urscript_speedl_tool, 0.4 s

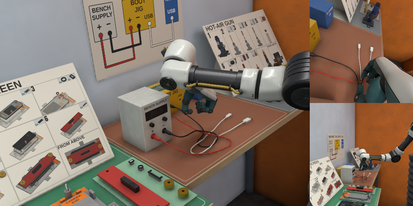R 80 436 894, -25 96 8, 88 19 44, 8, tips 17 30 106, 18 64 108, 6 43 74, -10 40 66, -21 39 59. Base. Camera 514, -4 40 92, 100 9 0

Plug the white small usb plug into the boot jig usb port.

speedl(in_tool([0.057, 0.163, -0.016, -0.31, 0.02, 0.62]), a=5)
rq_move(233)
set_thumb([0.000, 0.000, 0.000])
set_index([0.000, 0.000, 0.000])
set_middle([0.000, 0.000, 0.000])
set_ring([0.000, 0.000, 0.000])
set_little([0.000, 0.000, 0.000])
set_base([0.000, 0.000, 0.000])
